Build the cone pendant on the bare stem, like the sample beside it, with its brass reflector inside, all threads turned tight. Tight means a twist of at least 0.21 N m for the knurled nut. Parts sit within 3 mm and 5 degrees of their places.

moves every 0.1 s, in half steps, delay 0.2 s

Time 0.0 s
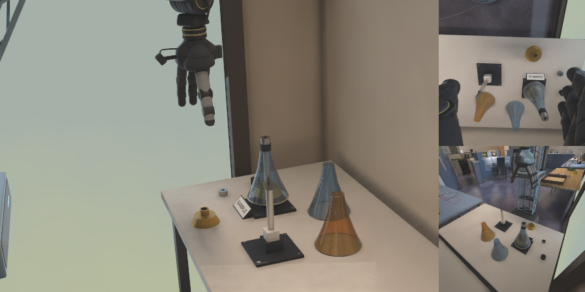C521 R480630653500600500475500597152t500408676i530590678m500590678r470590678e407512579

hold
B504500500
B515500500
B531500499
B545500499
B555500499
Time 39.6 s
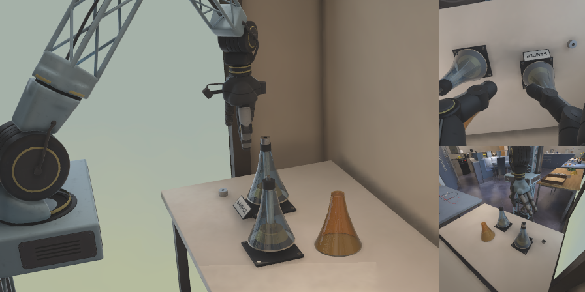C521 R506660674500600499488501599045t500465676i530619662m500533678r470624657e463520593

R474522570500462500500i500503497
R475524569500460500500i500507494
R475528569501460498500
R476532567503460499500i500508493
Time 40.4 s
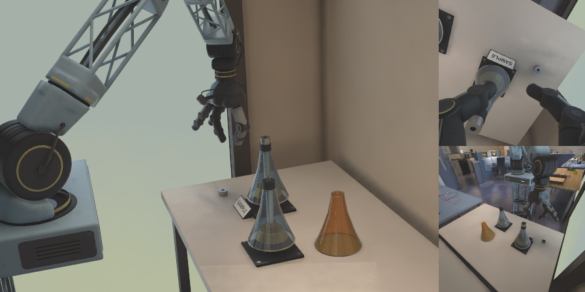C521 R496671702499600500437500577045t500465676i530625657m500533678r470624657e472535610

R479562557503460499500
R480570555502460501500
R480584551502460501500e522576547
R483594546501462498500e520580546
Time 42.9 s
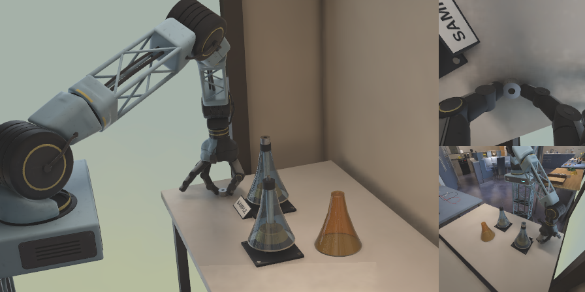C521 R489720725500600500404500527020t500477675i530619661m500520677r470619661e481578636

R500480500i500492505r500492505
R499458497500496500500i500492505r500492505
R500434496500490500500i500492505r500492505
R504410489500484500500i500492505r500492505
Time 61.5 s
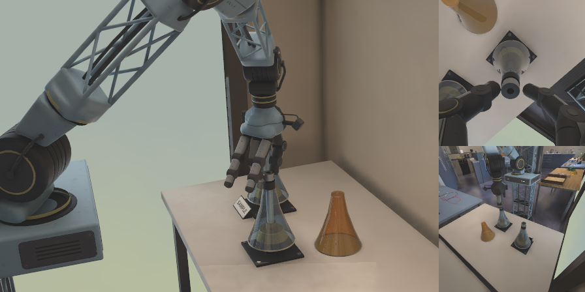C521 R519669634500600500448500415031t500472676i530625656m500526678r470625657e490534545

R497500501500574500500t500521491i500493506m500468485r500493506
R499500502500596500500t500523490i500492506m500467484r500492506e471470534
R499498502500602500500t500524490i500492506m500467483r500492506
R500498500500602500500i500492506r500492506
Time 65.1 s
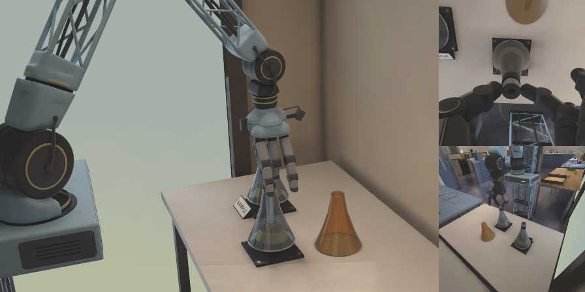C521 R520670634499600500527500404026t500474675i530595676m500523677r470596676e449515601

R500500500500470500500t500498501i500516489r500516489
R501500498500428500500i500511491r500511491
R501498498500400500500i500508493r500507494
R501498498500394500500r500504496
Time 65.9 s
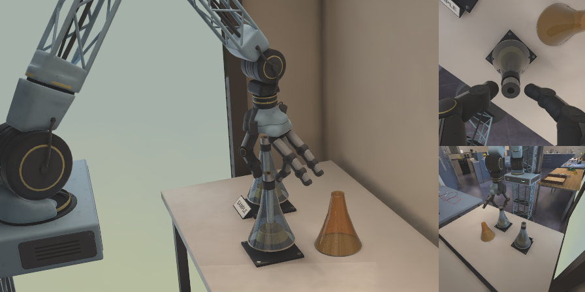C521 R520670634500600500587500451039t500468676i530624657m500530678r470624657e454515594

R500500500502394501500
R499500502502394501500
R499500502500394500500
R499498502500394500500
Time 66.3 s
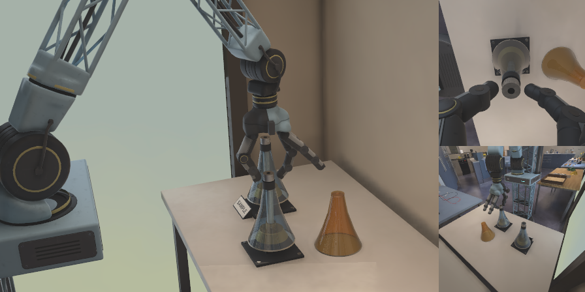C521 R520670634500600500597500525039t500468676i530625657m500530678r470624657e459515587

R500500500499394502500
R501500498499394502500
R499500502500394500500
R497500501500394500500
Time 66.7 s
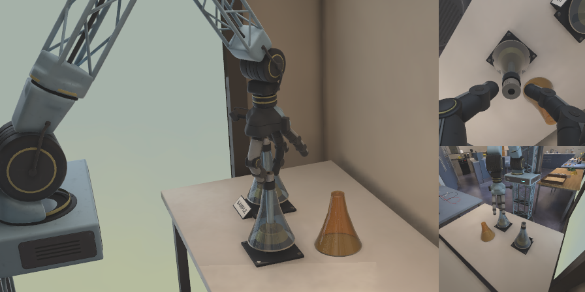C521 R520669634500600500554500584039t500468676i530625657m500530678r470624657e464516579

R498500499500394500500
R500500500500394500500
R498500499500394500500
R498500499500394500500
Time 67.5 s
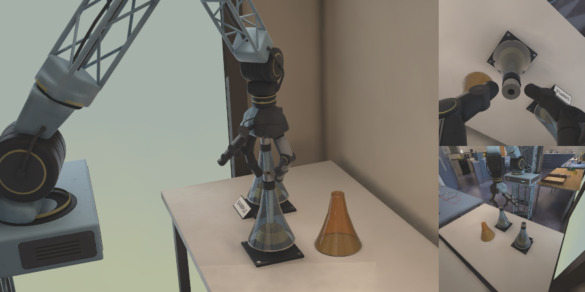C521 R520669634500600500418500558039t500468676i530625657m500530678r470624657e475520564

R500502500502398501500
R498500499500400500500e535532453
R498500499500400500500
R499500497500400500500t500502500m500499500
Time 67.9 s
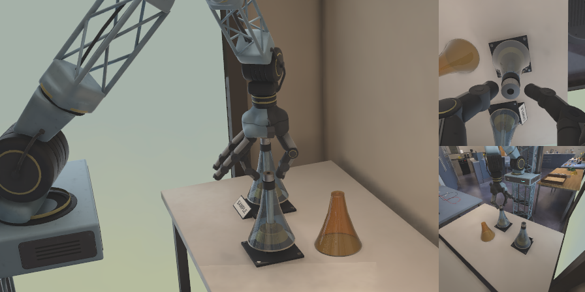C521 R519669634500600500401500488039t500468676i530625657m500530678r470624657e482525555

R501500498500398500500t500505500m500495500
R500500500500402500500t500509500m500492500
R500502500500436500500t500507500m500494500
R500504500500478500500t500506498i500499501m500491497r500498502
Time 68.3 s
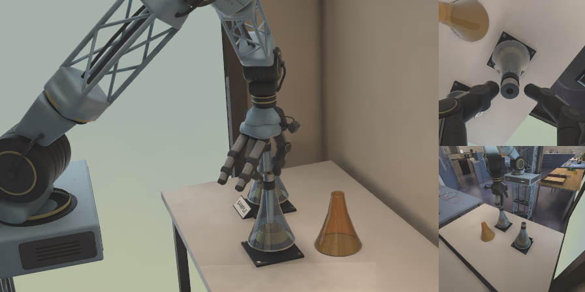C521 R519669634500600500433500426036t500469676i530625657m500528678r470624657e489532546

R499502502500530500500t500514495i500496504m500480492r500495504
R497502501500572500500t500522490i500492506m500467484r500493506
R500498500500596500500t500524489i500491507m500465482r500492506
R500498500500602500500t500525489i500492506m500465482r500492506
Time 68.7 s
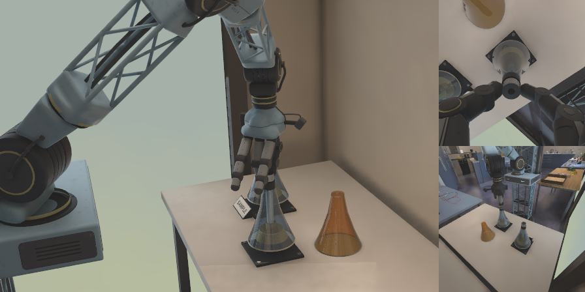C521 R519670634500600500450500413022t500476675i530624658m500521676r470623658e491535544

R500498500500602500500i500492506r500492506
R500498500500600500500i500492505r500492505
R500498500500600500500i500492505r500492505
R502498501500602500500i500492505r500492505
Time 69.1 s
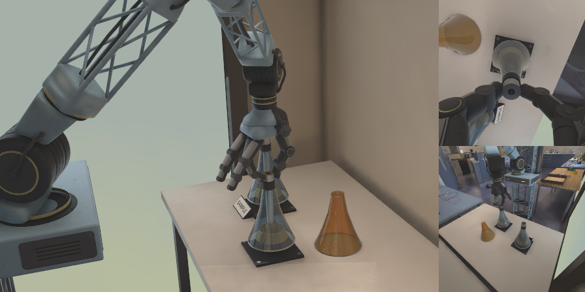C521 R519670634500600500406500466020t500477674i530613666m500520676r470613666e485528552

R500498500500602500500i500492505r500492505
R500498500500604500500i500492504r500492504
R500498500498606499500r500491504
R502498501498606499500
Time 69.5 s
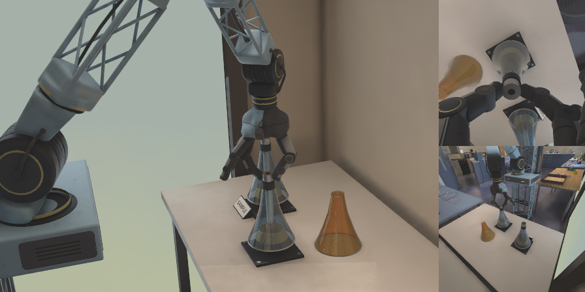C521 R519670634499600500407499536020t500477674i530603672m500520676r470604672e478522561

R502498501500606500500i500496502r500496502
R503498499500606500500
R501498498500606500500
R500498500500606500500
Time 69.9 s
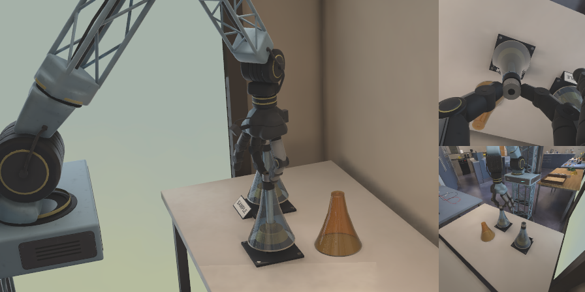C521 R520670635500600500457500590019t500477674i530597675m500520676r470595675e472519570

R501498498500606500500e475490532
R501498498498606499500
R501498498498606499500
R498496499500606500500
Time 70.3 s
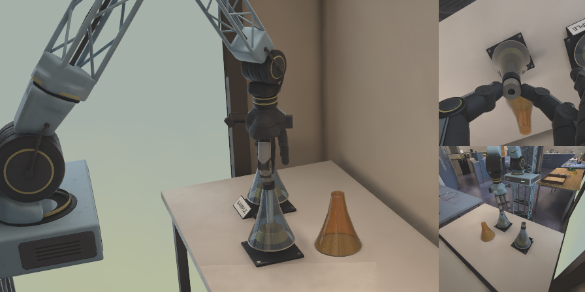C521 R520670634500600501531499595020t500477674i530595677m500520676r470595676e466517577

R499496497500608500500
R499498497500608500500
R500496500500606500500
R499496497500606500500
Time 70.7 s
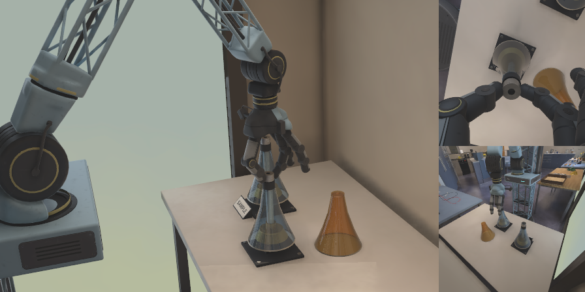C521 R520670634500600500588500548020t500477674i530595677m500520676r470595676e461515584

R499496497500606500500
R498496499500606500500
R498498499500606500500
R498496499500606500500t500518493m500474489
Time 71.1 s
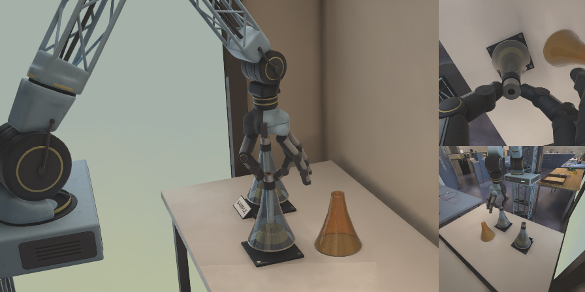C521 R520670634500600500597500474020t500477674i530595677m500520676r470595676e456515592

R498496499500606500500t500505499m500492498
R498496499500600500500t500499500m500500501
R500498500500564500500m500500499
R500498500500526500500t500500499m500500499
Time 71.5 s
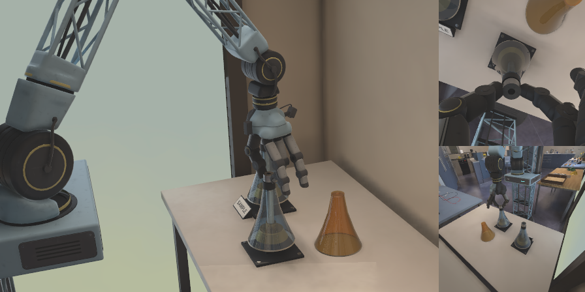C521 R520670634500600500553501415021t500476675i530595677m500520677r470595676e451515599

R501500498t500500499m500500499
Rt500498499m500503499
Rt500495500i500511494m500506500r500511494
Rt500493501i500517491m500507501r500520489
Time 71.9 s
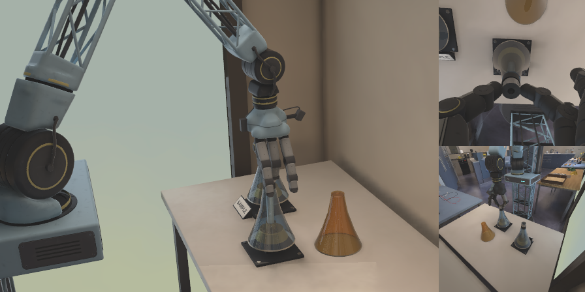C521 R520670634500600501526501403025t500474675i530595677m500522677r470595676e449516602

Rt500493501i500517490r500520488
R500500500500476500500t500497501i500516489r500515490
R500500500500436500500i500514490r500511491
R501500498500406500500i500511491m500501501r500508494
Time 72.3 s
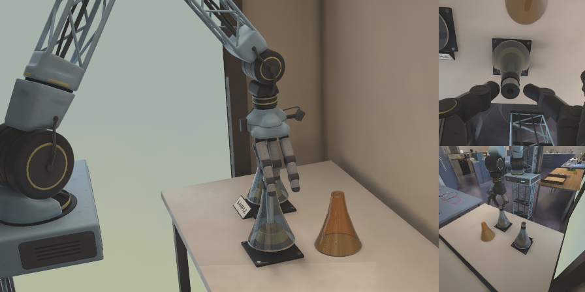C521 R520670634500600500526501404037t500468675i530609669m500528677r470611667e449516602

R501498498500394500500t500501500r500506496
R502498501500392500500i500503497r500504497e528496458
R502498501500392500500
R502500501500394500500i500501499
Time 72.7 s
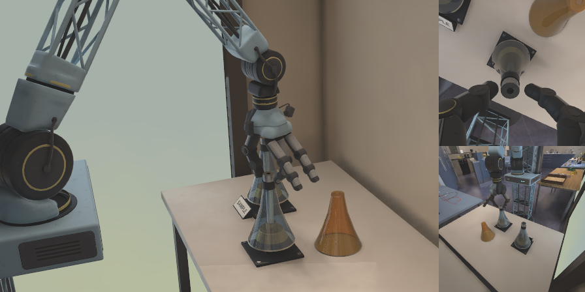C521 R520670634500600500574500433039t500467676i530623659m500530678r470623658e452515596

R499500502500394500500
R499500502500394500500
R500500500499392502500
R500500500499392502500
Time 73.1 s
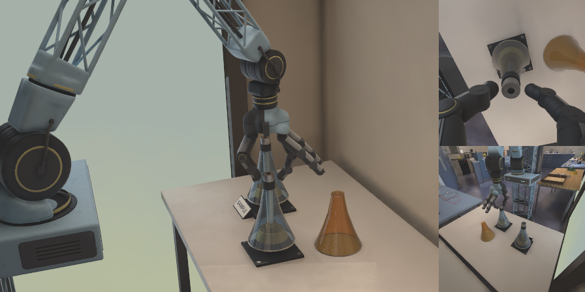C521 R520670634500600500600500503039t500468676i530624657m500530678r470625657e458515589

R499500502500394500500
R500500500502394501500
R500500500502394501500
R500500500500394500500
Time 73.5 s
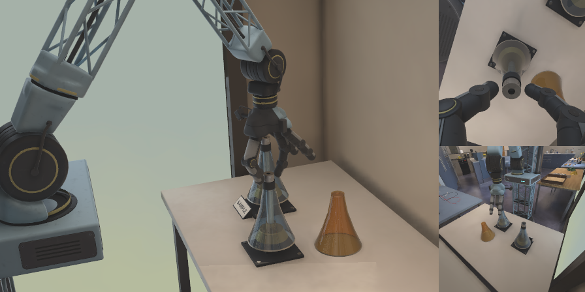C521 R520670634500600500570500571039t500468676i530624657m500530678r470625657e463516582

R497500501500394500500
R497498501500394500500
R500500500500392500500
R500500500500392500500
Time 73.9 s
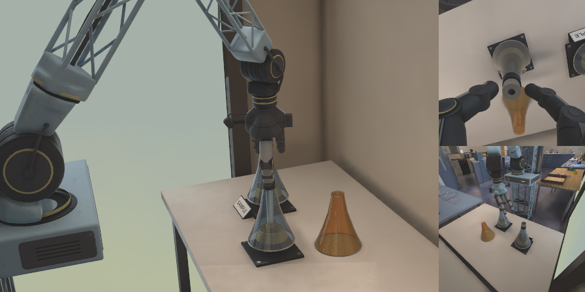C521 R520670634500600500502500600039t500468676i530624657m500530678r470625657e468517574

R498500499499394502500
R498500499500396500500
R498502499500396500500
R498500499500398500500e535524453
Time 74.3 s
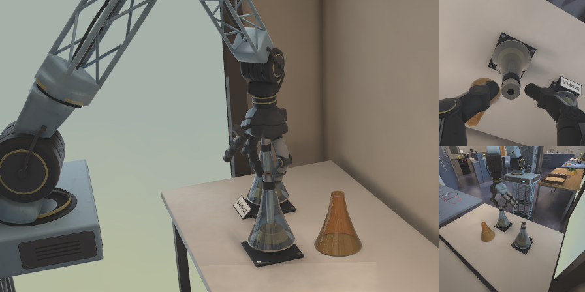C521 R520670634500600500432500573039t500468676i530624657m500530678r470625657e474520566

R500500500500398500500
R501500498500398500500
R498500499500398500500
R498500499500400500500t500502500m500497500
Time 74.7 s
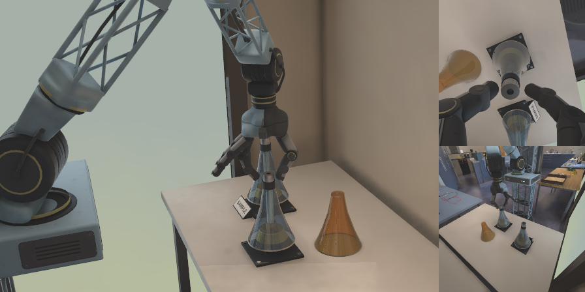C521 R519670634500600500400500509039t500468676i530624657m500530678r470625657e481524557

R499500497500400500500t500504500m500495500
R501502498500408500500t500504500m500495500
R500502500500442500500t500504500m500495500
R499502502502488501500t500504500m500495500
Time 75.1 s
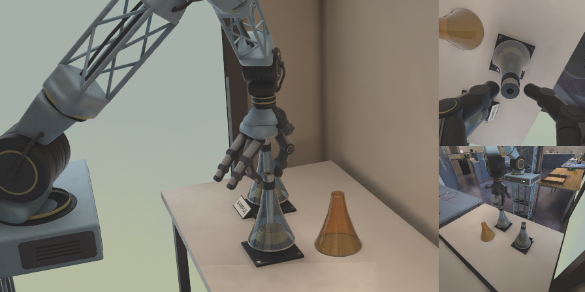C521 R519670634500600500420500440036t500469676i530624657m500528678r470625657e487530549

R499500502500540500500t500504500m500495500
R500500500500580500500t500499500m500495500
R499500502500598500500t500499500m500494500
R500500500500602500500t500504499i500500501m500493498r500499501
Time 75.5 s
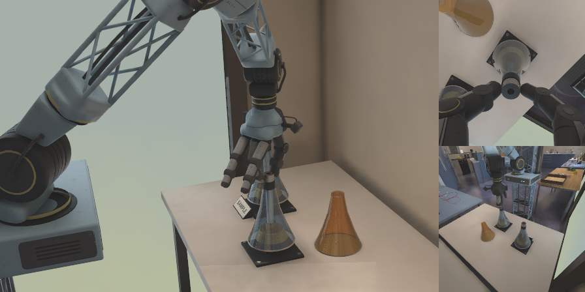C521 R519670634500600500429500429026t500473676i530624657m500522678r470625657e489532547

R500500500500602500500t500515495i500496503m500479490r500494505
R502498501500604500500t500525490i500493506m500466481r500493506
R500498500500604500500t500527489i500493506m500462479r500492506
R502498501500606500500t500527489i500492506r500492506
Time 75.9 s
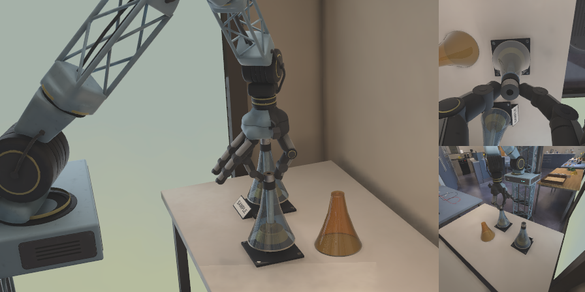C521 R519670634500600500400500492022t500473676i530624658m500518678r470623658e482525556

R500496500500606500500i500492506r500492506
R502498501500606500500i500492506m500462479r500492505
R503496499500604500500i500492505r500492505
R503496499500604500500i500492505r500492505
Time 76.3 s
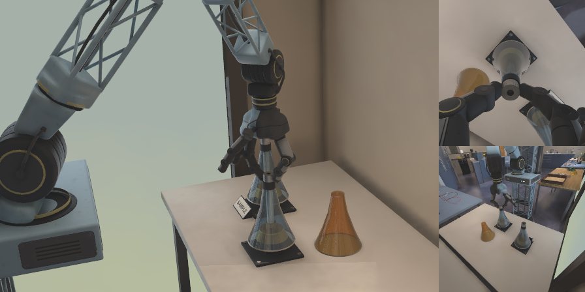C521 R519670634500600500422500563019t500475675i530614665m500518677r470614666e476521565

R501498498500604500500i500492505r500492505
R501498498500606500500i500492505r500492505
R500496500500606500500i500492504r500492504
R501496498500604500500e475492532
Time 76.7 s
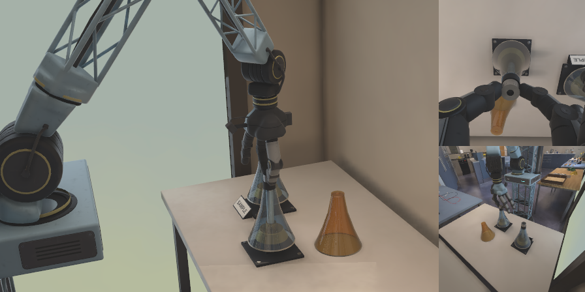C521 R520670634500600500485500599019t500475675i530605671m500518677r470604672e470518573

R501496498498604499500
R499496497498604499500i500497501r500497501
R498498499500606500500
R498496499500606500500
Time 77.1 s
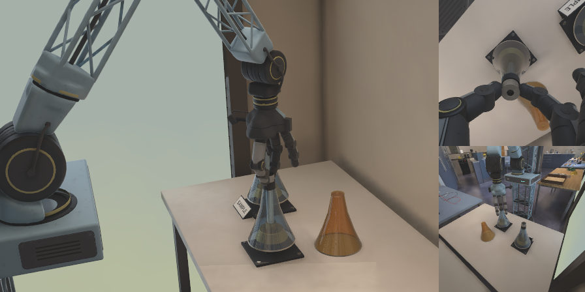C521 R520670634500600500556500583019t500475675i530597675m500518677r470596676e465516580

R501496498500604500500
R500496500500594500500
R499496497500582500500
R499496497500564500500
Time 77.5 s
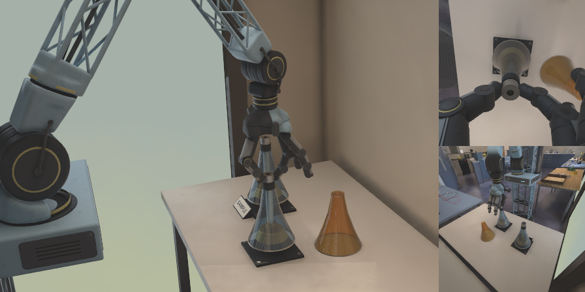C521 R520671634500600500597500522019t500475675i530595676m500518677r470594676e459515587

R498496499500548500500
R500496500500526500500
R500496500500510500500
hold
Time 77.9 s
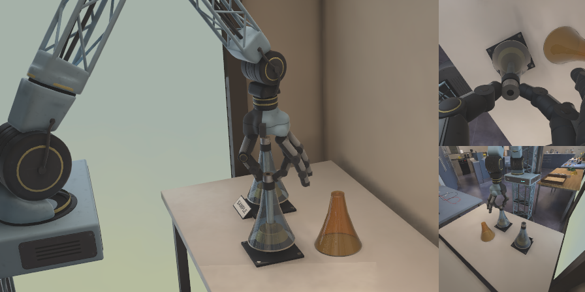C521 R520671634500600500597500474019t500475675i530595676m500518677r470594676e456515592

R498496499
R498496499500502500500
R499496497500528500500
R498496499500558500500
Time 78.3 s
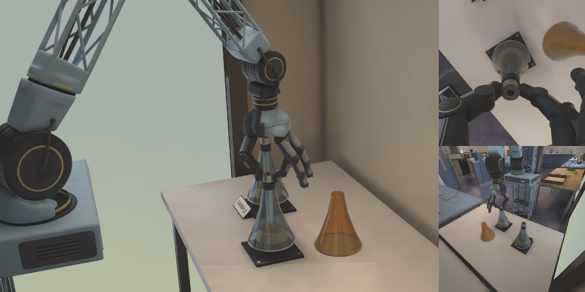C521 R520671634500600500595500470019t500475675i530595676m500518677r470594676e456515592

R498496499500568500500
R500496500500562500500
R501496498500548500500
R500496500500534500500
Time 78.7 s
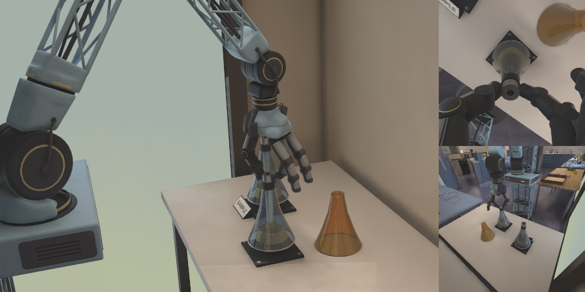C521 R520671634500600500578500438019t500475675i530595676m500518677r470594676e454515595

R498496499500520500500
hold
hold
hold
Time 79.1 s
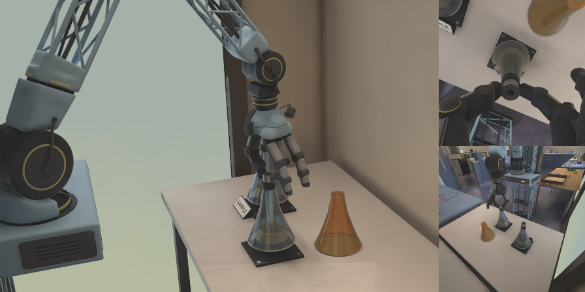C521 R520671634500600500564500423020t500475675i530595676m500518678r470594676e452515598

hold
hold
R498494499
hold
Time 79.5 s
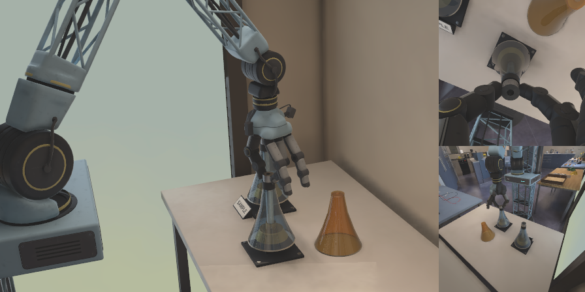C521 R520671634500600500564500423020t500475675i530595676m500518678r470594676e452515598

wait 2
R498494499500520500500
R498494499500538500500
R498494499500544500500
R500494500500536500500
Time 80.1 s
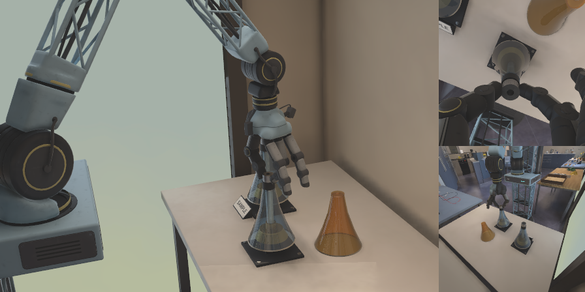C521 R520671634500600500561500421020t500475675i530595676m500518678r470594676e451515598

R500494500500522500500
hold
hold
Rt500520492m500471486
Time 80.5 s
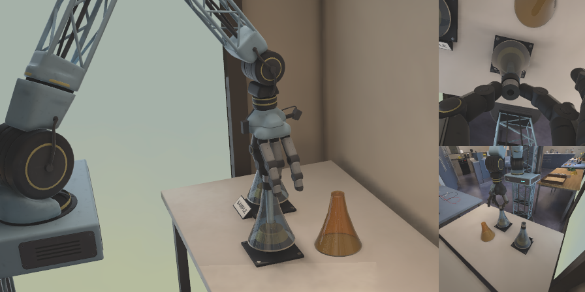C521 R520671634500600500541500409020t500475675i530595676m500518678r470594676e450516601

Rt500507498m500489497
Rt500499500m500500501
Rm500500499
Rt500499500m500500499
